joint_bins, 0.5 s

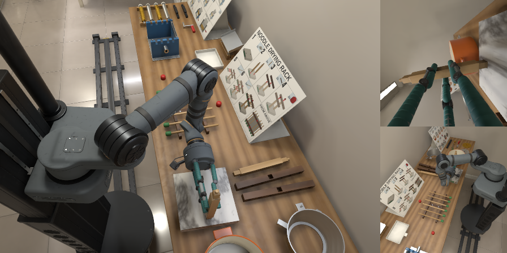R joints -3 -46 78 114 -85 99 40, 459 -79 144, 21 -98 0, -49 -10 -87, 35. Torso joints 798. Base. Camera 384 -323 900, 1 58 -82, 100 4 3

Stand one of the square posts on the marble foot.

127 128 129 127 130 128 128 53 128 128 128 128
